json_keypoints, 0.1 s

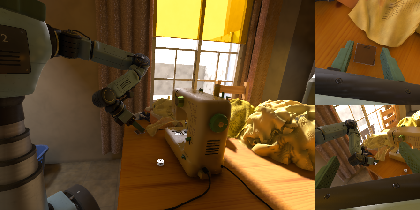R 433 -40 364, -16 98 -7, 98 15 -12, 110. L 309 374 25, 30 64 -70, 91 -42 0, 50. Camera 735 -111 295, -54 80 -24, 82 57 5
{"right": {"points": [452.8, -158.6, 372.2, 369.7, -50.3, 371.7, 497.2, -30.5, 355.9]}, "left": {"points": [272.8, 297.1, 109.7, 340.8, 359.4, 25.3, 277.4, 389.0, 25.1]}}

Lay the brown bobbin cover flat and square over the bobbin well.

{"left": {"points": [272.7, 297.4, 101.8, 340.8, 359.5, 17.4, 277.4, 389.1, 17.1]}}
